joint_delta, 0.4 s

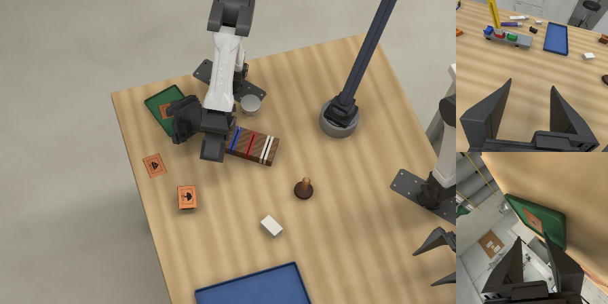R joints 23 6 137 63 145 58, 228 -357 35, 10 -86 -51, 40 50 -77, 43. L joints -58 -15 143 52 33 87, 297 365 127, 71 -44 -54, -55 -83 -5, 75. Camera 1069 260 1696, -43 -23 -87, -54 84 4

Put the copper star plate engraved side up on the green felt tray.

R515474411632492520527
